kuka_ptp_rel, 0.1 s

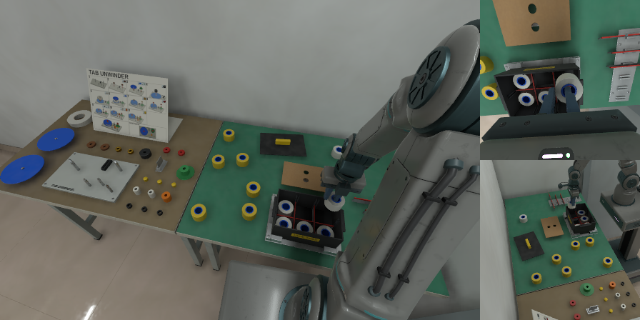R joints 10 17 -2 133 2 29 -9, 411 -69 956, 1 0 -100, -6 -100 0, 19. Torso joints 563. Base. Camera 0 163 1570, 64 11 -76, 17 -99 0

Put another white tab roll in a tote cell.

PTP_REL {A1 -0.03, A2 0.33, A3 0.05, A4 0.29, A5 0.03, A6 -0.62, A7 0.04}
GRIP(18.0)
